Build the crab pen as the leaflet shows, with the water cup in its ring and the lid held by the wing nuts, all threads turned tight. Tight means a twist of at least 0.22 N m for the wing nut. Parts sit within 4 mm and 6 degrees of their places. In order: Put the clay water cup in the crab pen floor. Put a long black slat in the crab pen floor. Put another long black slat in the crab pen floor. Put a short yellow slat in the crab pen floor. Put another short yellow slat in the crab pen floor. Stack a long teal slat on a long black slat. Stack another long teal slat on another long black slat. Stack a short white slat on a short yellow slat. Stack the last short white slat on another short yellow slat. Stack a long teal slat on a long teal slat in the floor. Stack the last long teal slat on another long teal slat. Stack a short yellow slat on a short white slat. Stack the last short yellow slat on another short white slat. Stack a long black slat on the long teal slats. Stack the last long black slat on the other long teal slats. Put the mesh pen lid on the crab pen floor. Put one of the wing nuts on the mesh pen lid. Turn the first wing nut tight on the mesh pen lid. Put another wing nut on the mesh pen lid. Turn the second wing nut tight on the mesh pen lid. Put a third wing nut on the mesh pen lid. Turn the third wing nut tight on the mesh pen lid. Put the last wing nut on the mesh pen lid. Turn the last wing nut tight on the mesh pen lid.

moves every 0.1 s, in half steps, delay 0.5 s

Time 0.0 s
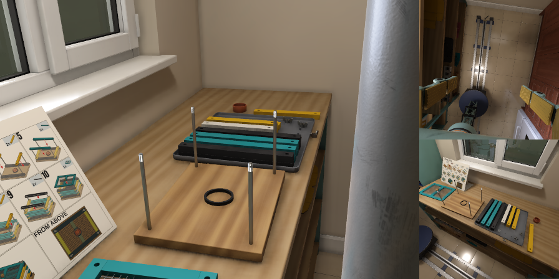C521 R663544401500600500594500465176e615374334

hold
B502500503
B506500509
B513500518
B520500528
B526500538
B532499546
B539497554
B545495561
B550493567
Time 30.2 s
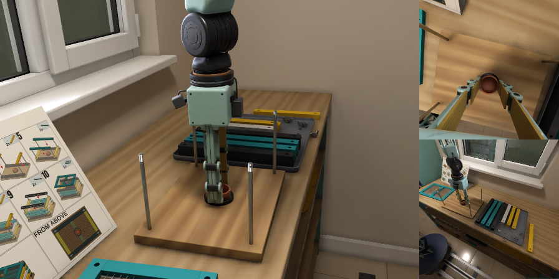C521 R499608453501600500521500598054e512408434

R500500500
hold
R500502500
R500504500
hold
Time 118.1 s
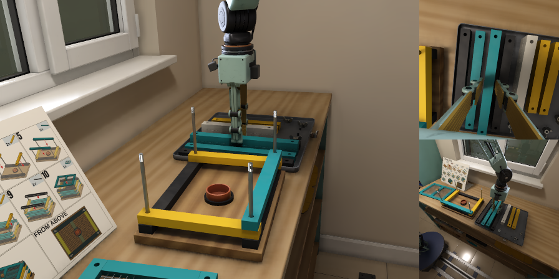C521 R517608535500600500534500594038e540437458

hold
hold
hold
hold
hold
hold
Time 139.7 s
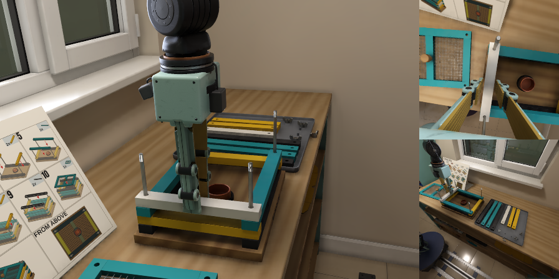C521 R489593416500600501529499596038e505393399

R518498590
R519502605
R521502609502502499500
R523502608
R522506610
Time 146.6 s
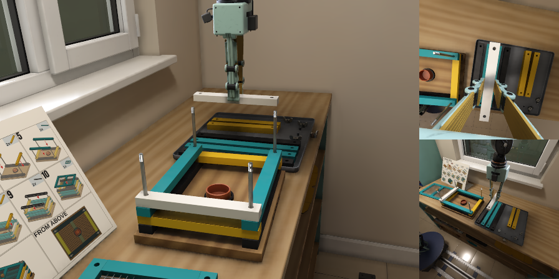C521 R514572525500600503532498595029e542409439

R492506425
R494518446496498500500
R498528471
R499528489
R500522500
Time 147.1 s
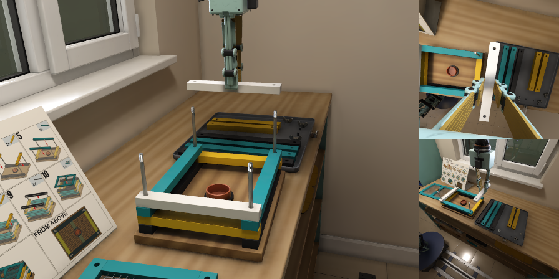C521 R512558501500600502530498595029e542391420

R498514501
R500504500
R500502500
hold
hold
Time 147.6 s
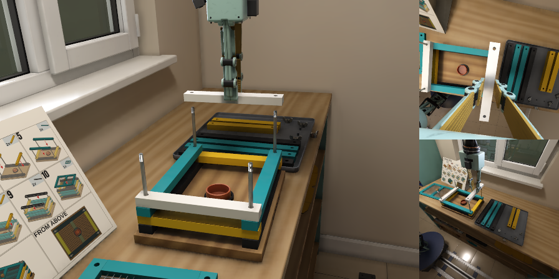C521 R510563488500600500529500596029e540390417

hold
hold
hold
R500502500
R500506500
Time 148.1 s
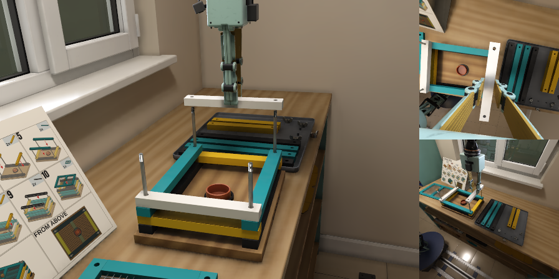C521 R510564488500600500529500596029e540390417

R500510500
R500512500
R502512499
R501510497504500503500
R503510496506500503500
R503510496506500503500
R502512499505500504500
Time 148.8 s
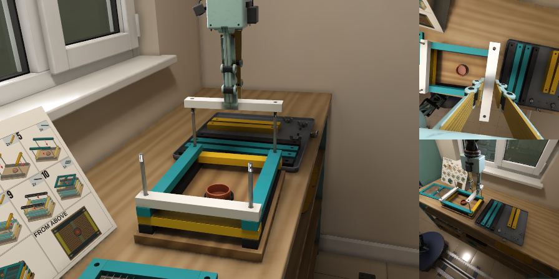C521 R510566488500600500529500596029e540391418

R502510499
R502508499
R500508500499500498500
R500508500498500496500
R498510501496500497500
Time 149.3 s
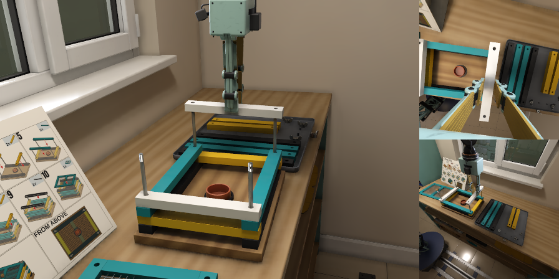C521 R511569488498600504529497596029e540391418

R498506501494500497500
R499504503494500497500
hold
hold
hold
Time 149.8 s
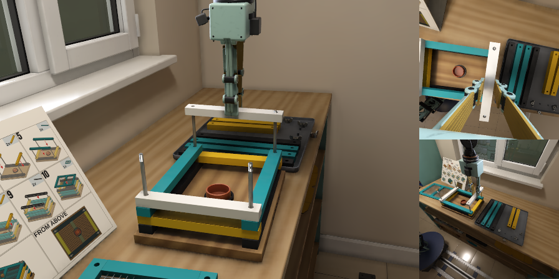C521 R511571488498600503529497596029e540392419

R500514500
R500530500
R498560501
R500578500
R500578500
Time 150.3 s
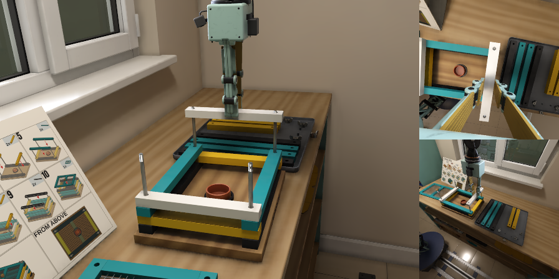C521 R511572488500600500529500596029e539394422

R500562500
R500538500
R500520500
R500506500
R500504500500500500510
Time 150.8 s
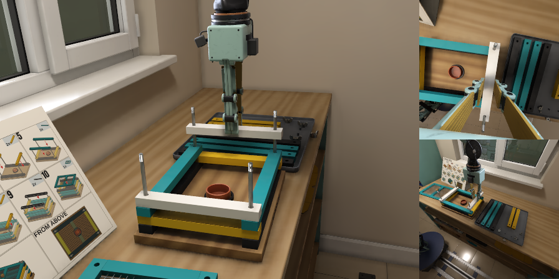C521 R511586488500600499529501596029e536401428

R500502500500500500509
hold
hold
hold
hold
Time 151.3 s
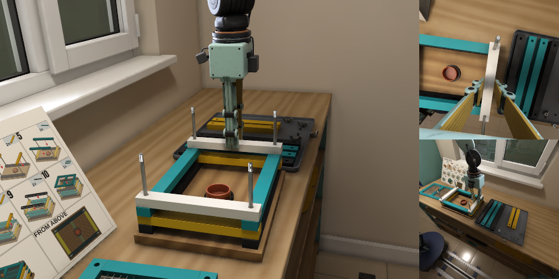C521 R510593488500600500529500596029e534407433

R500488500
R501476502500500500495
R507472514
R512478532
R524488558498502501500
R533500575500504500500
R536522585500504500500
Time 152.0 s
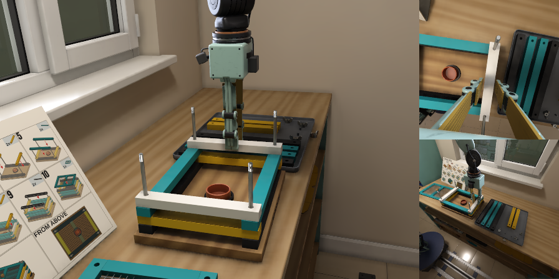C521 R511592488500600500529500596038e534405432

R535544583502504499500
R532556578502504499500
R529558568
R523552551504502500500
R516542535
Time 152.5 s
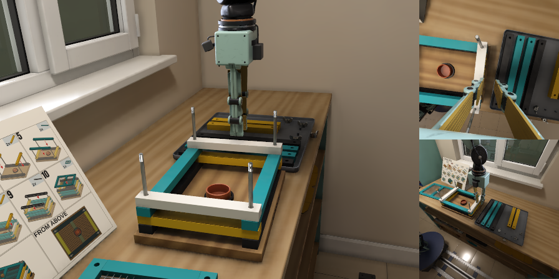C521 R515588499500600500530501595033e539407435

R507526517
R500516504
R499508498
hold
R500502500
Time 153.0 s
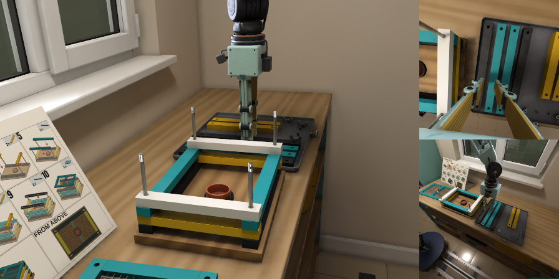C521 R524602519500600498533502594033e544425451

hold
hold
hold
hold
R488502504500502500500
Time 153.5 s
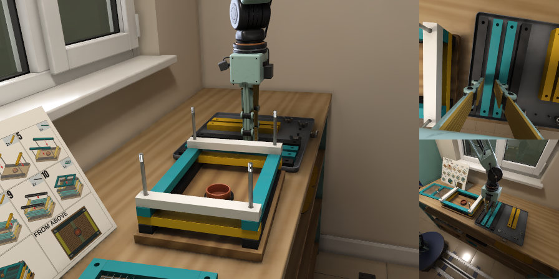C521 R524605520500600500533500594033e543426452

R475506509
R457510514
R449514518
R458520515
R474526511
R490528503
R496522502
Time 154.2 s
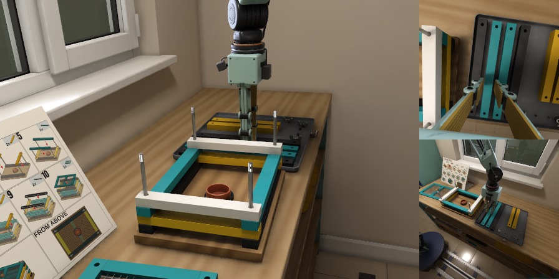C521 R521606521500600500534500594033e540428453

R500514500
hold
R500502500
hold
hold
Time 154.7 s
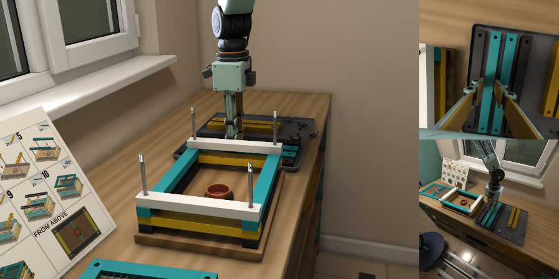C521 R513612524500600499534501594033e536435455

R500500500500500500479
hold
hold
hold
hold
hold
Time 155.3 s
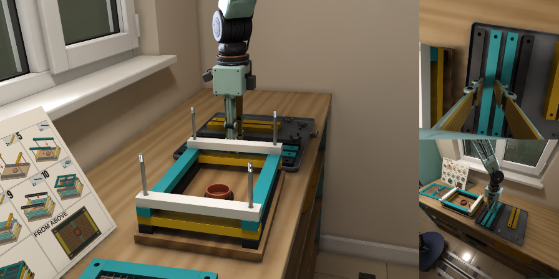C521 R513613524500600500534500594033e536435456

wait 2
R502486499
R502466499500502500500
R500434500500508500500
R498408501499516498500
R500392500497526499500
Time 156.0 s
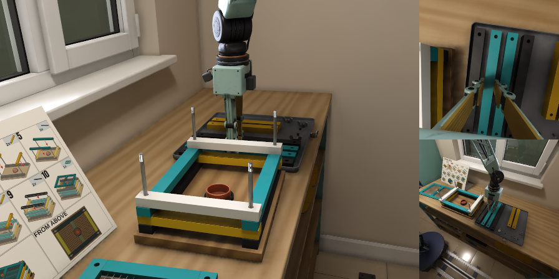C521 R513613524500600500534500594029e536435456

R500386500497534499500
R500388500498536501500
R499388498497536499500
R502392495497538499500
R502396490497538499500
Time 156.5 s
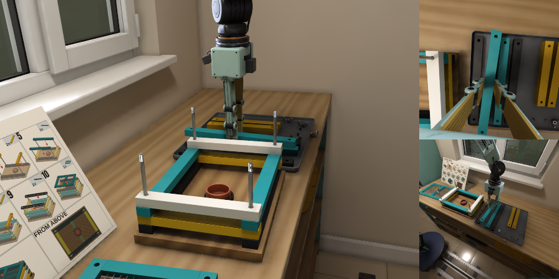C521 R513598524500600501542499591029e537426451

R504406482499538498500
R506414472499538498500
R507434453498536501500
R510454434498536501500
R514480411497536499500
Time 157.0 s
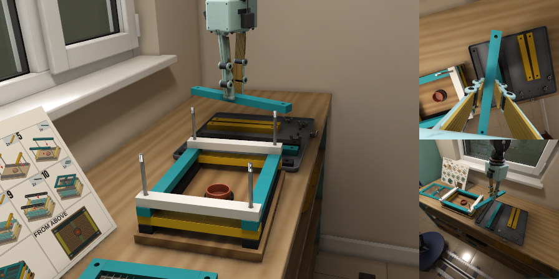C521 R513569523500600500570500572029e541409439

R517496396497536499500
R518506389496538500500
R517508387496538500500
R518510389495536498500
R518512389495536498500
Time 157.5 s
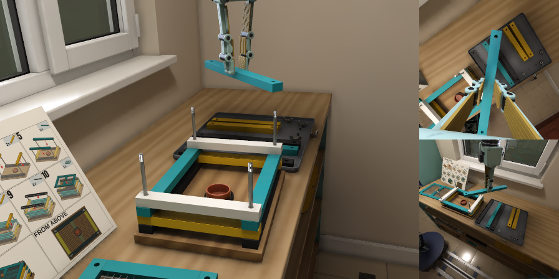C521 R515551511499600502590500544029e545394424

R518514389495536498500
R518514389496536500500
R517514391496536500500
R517514396495534498500
R514518416493528499500
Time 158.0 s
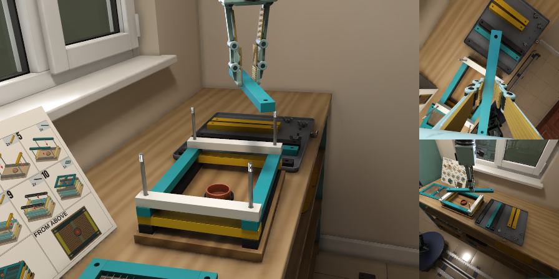C521 R520553482500600502599500511029e548381408

R510524438495520498500
R507528467496512500500
R502530487
R500524500
R498514501
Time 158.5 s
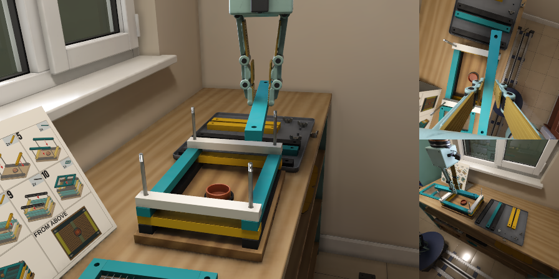C521 R524557454500600502597501478029e549373394

R500506500
hold
hold
hold
hold
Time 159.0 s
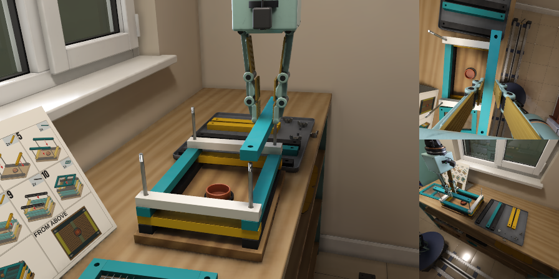C521 R525564448500600500596500470029e548374396

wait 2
R500502500
R499506498500498500500
R499510498
R499512498
R500512500
R497510499501500497500
R497510499502500495500
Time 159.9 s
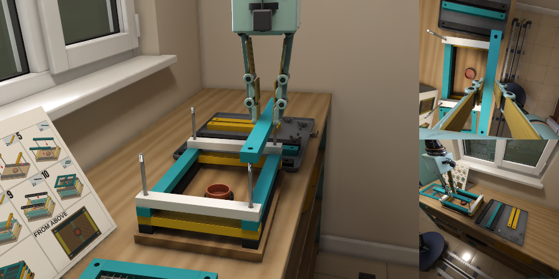C521 R526564448500600500596500470029e547375397

R496510497503500494500
R497510499
R499510498
R502510499
R502508499
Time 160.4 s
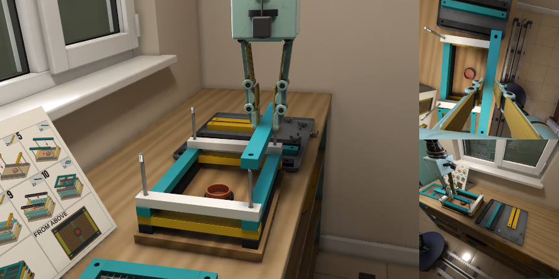C521 R525567447501600500596499471029e545377400

R502506499
R501508502498500501500
R501508502497500506500
R501504502
R503500501
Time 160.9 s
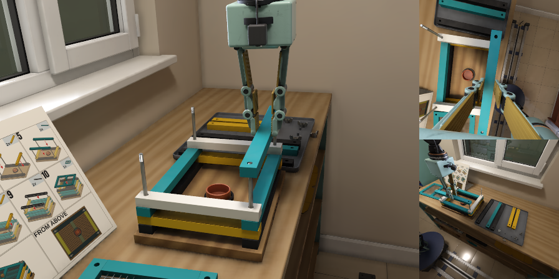C521 R525570447503600502596498471029e543378401

R502500499501500502500
hold
R500500500
hold
R500506500
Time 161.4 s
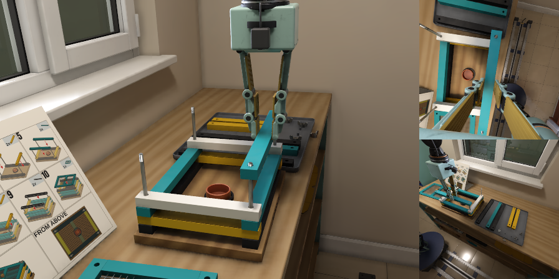C521 R525572447500600500596500471029e544379403

R500518500
R500540500
R500558500
R501560502
R500550500
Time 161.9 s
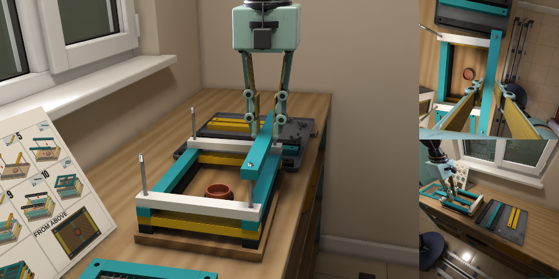C521 R525572447500600500596500471029e545379403

R500532500
R500516500
R500506500
R500502500500500500510
R499502498500500500509
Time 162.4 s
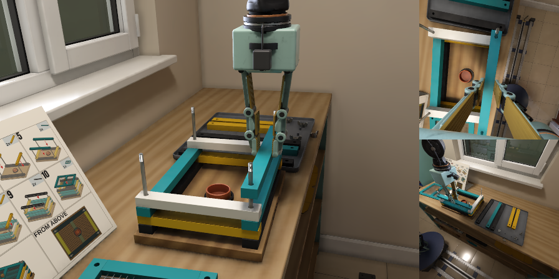C521 R525583447500600500596500471029e541387413

hold
hold
hold
hold
R501484502
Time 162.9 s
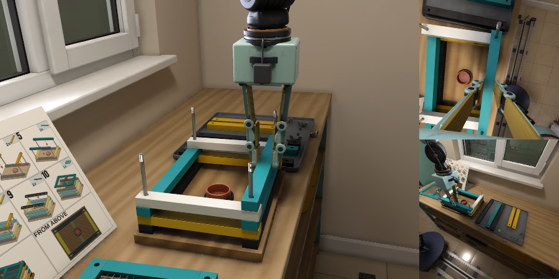C521 R525588447500600501596500471029e539390417

R500466504500498500496
R501444520500486500500
R500434538499474498500
R502426555499466498500
R501424563498462501500
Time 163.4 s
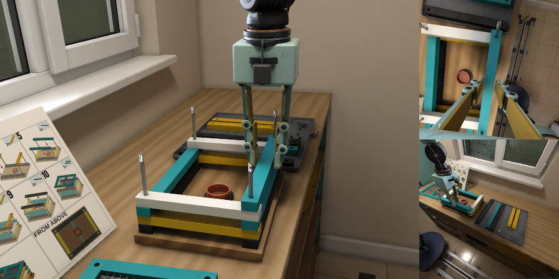C521 R525588447500600500596500471038e539390417

R503432569500462500500
R503446578500460500500
R501470588500460500500
R503490596502460499500
R503504600502460499500
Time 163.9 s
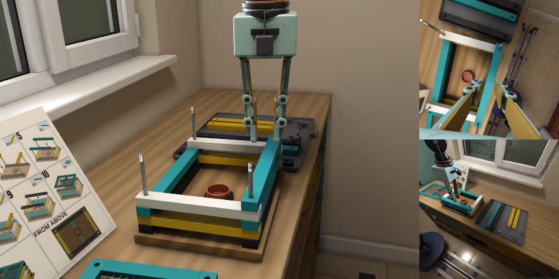C521 R526574454500600500599500487034e545382408

R502510598502460499500
R504530593503460501500
R504550584504460500500
R503564578504460500500
R503570573504460500500
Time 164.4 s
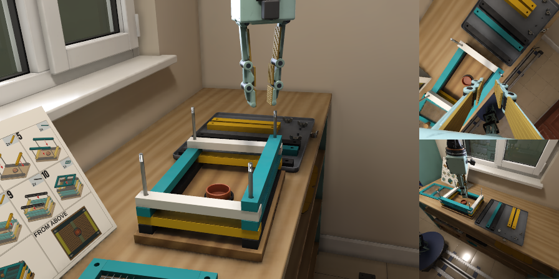C521 R526562475499600499597501523034e550382410

R504572572504460500500
R503572573505462502500
R501572574505462502500
R503574573505460502500
R502574572504460500500
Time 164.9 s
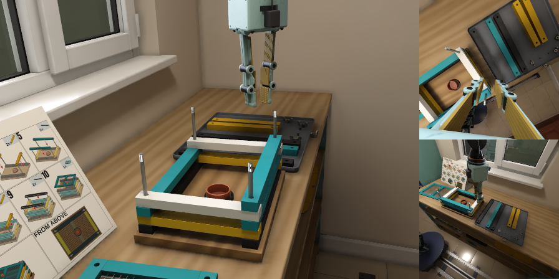C521 R527572500500600498580501560034e548399431

R503572571504462500500
R502562560505468502500
R502550546505476502500
R500534525507486501500
R498526510
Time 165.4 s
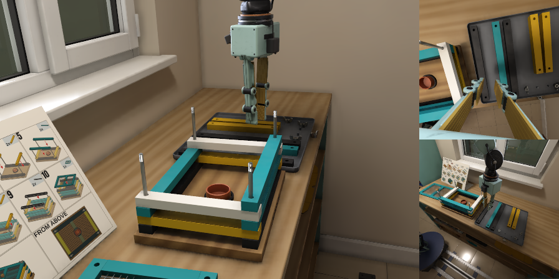C521 R528591519500600498554502584034e547419448

R500514500
R500506500503500501500
R500502500
hold
hold
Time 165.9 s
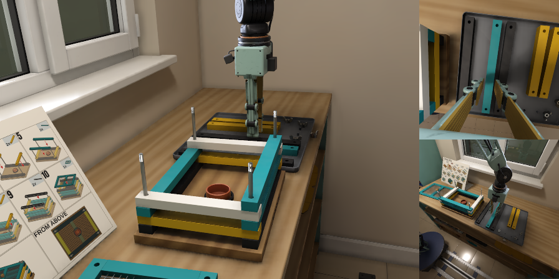C521 R528603531500600498534502594034e547430456

hold
hold
R488504504
R475506509
R456510514
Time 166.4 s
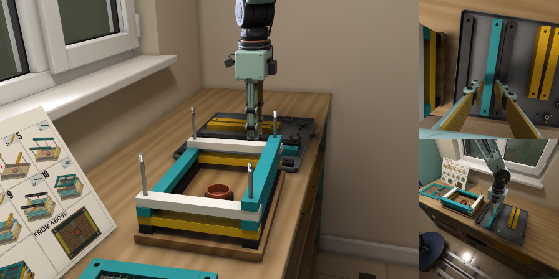C521 R528605531500600500534500594034e547431456

R447512519
R457520516
R475526509
R490528503
R498522501
R500516500
